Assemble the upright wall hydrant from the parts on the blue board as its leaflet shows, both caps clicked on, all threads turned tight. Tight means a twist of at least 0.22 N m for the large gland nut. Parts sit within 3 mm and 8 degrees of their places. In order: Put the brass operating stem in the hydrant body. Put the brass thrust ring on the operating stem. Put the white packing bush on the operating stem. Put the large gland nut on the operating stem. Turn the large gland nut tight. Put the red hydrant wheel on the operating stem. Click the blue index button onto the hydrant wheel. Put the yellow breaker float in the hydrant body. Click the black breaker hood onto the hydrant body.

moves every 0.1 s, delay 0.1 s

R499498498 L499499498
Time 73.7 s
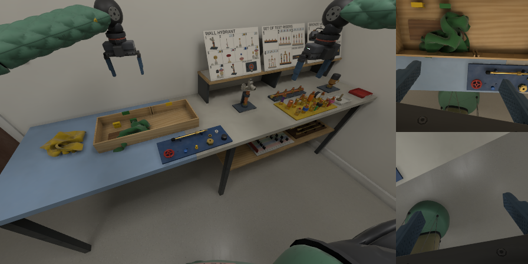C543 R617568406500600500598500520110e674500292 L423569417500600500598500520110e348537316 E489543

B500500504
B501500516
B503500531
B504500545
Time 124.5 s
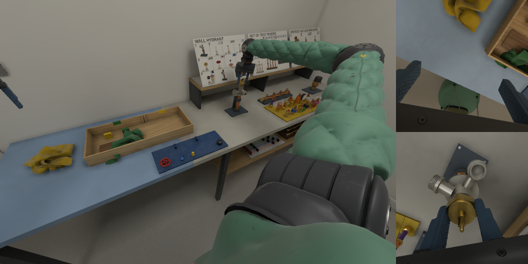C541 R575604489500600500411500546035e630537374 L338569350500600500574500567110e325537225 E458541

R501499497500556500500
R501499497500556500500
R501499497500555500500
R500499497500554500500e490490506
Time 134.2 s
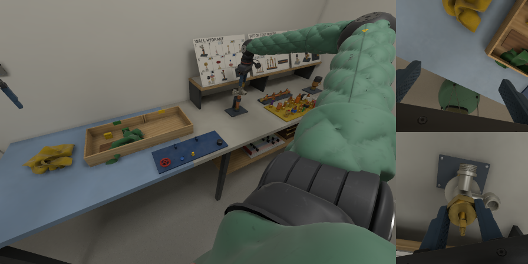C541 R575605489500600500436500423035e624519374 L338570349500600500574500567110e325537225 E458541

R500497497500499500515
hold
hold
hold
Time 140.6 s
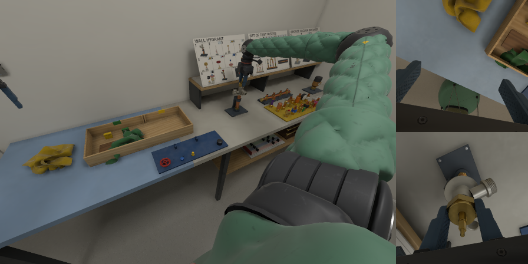C541 R575605489500600500520500402035e627526374 L338569349500600500574500567110e325537224 E458541

R501497496500554500500
R501497496500550500500
R501497496500532500500
R501497497500511500500
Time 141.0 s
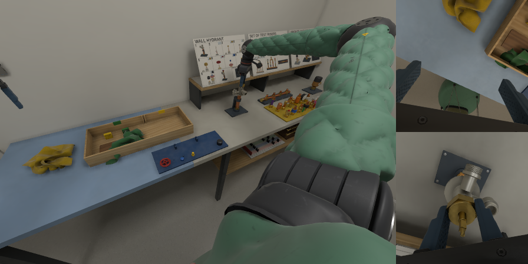C541 R575606489500600500444500417035e625521374 L338570349500600500574500567110e325537225 E458541

hold
hold
R501497497500500500515
hold
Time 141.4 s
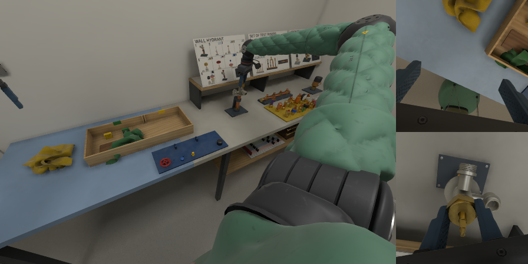C541 R575606489500600500436500423035e625520374 L338570349500600500574500567110e325537225 E458541

hold
R500497497
R500497497500496500500
R501497497500477500500
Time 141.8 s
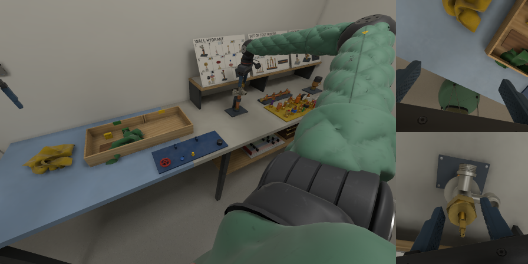C541 R575606489500600500437500423050e625520374 L338570349500600500574500567110e325537225 E458541

R501497497500458500500
R501498497500449500500
R501498497500447500500
R501498497500445500500
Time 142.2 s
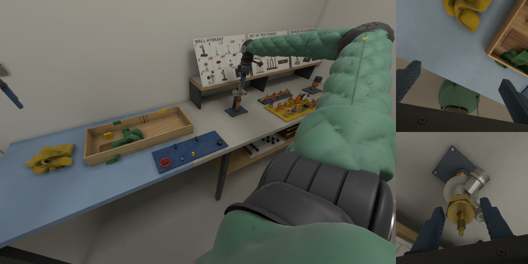C541 R575606489500600500493500400050e627525374 L338570350500600500574500567110e325537225 E458541

R501497497500445500500
R501497497500446500500
R501497497500447500500
R502498497500447500500
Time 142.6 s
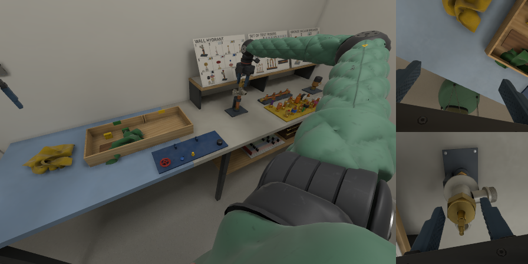C541 R575606489500600500568500426050e629530374 L338570349500600500574500567110e325537225 E458541

R501497497500446500500
R501497497500446500500
R501497497500447500500
R501498497500446500500
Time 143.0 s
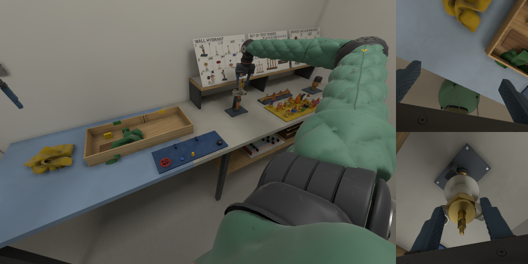C541 R575606489500600500600500498050e630533374 L338570349500600500574500567110e325537225 E458541

R501498497500447500500
R502497497500446500500
R501497497500445500500
R501497497500446500500
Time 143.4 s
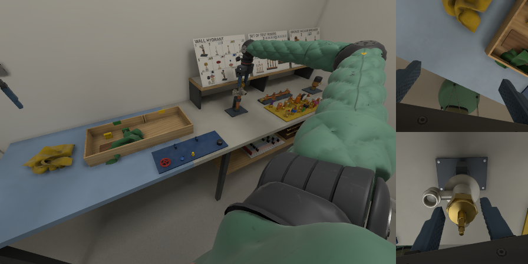C541 R575606489500600500571500571050e630535374 L338570349500600500574500567110e325537225 E458541

R501498497500447500500
R501497497500446500500
R501497498500447500500
R501497497500447500500
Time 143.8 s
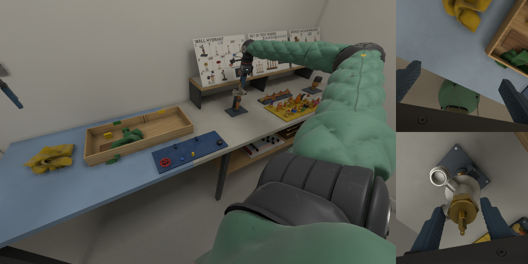C541 R575606489500600500498500600050e631537374 L338570349500600500574500567110e325537225 E458541

R501498497500447500500
R501498497500445500500
R501497497500446500500
R501497497500446500500
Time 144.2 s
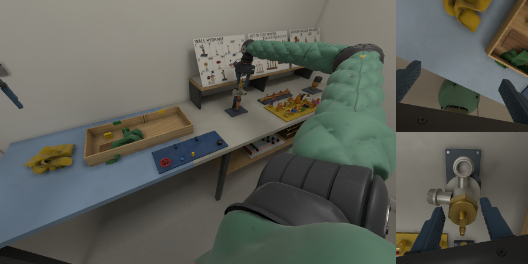C541 R575606489500600499427501568050e630538374 L338570349500600500574500567110e325537225 E458541

R501498497500449500500
R501498498501468500500
hold
hold
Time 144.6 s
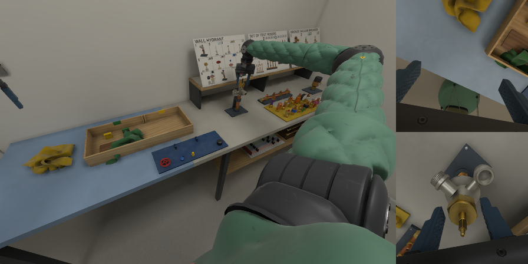C541 R575606489501600500401500516050e631538374 L338570349500600500574500567110e325537225 E458541

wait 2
R501497497500500500460
R501497497500500500460
R501497497500500500460
R501497497500500500464
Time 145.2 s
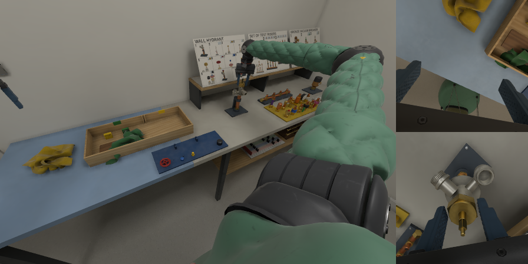C541 R575606489500600500401500517036e631539374 L338570349500600500574500567110e325537225 E458541

R501497497500504500500
R501497497500522500500
R501497497500541500500
R501497497500551500500
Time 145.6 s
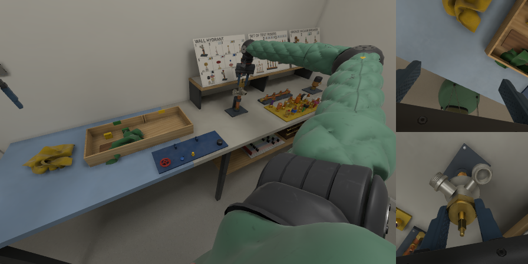C541 R575606489500600500404500529035e631538374 L338570349500600500574500567110e325537225 E458541

R501497497500553500500
R502497497500553500500
R502497497500554500500e491492505
R502497496500553500500
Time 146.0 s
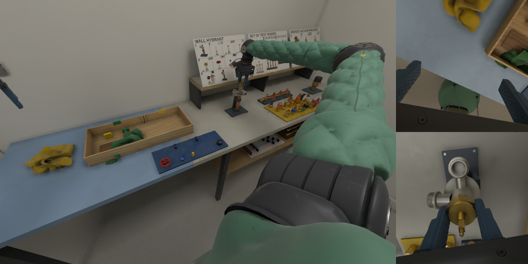C541 R575606489500600500452500588035e630537374 L338570349500600500574500567110e325537225 E458541

R502497496500552500500
R502497496500553500500
R502497496500553500500
R501497496500552500500
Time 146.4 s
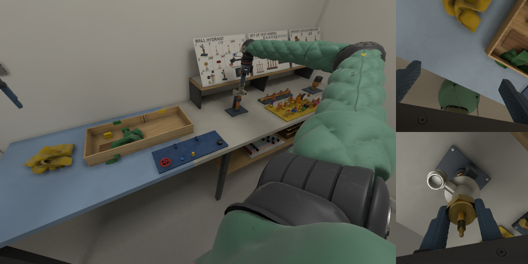C541 R575606489500600500529500596035e630536374 L338569349500600500574500567110e325537224 E458541

R501497496500553500500
R502497496500552500500
R502497496500553500500
R502497495500553500500
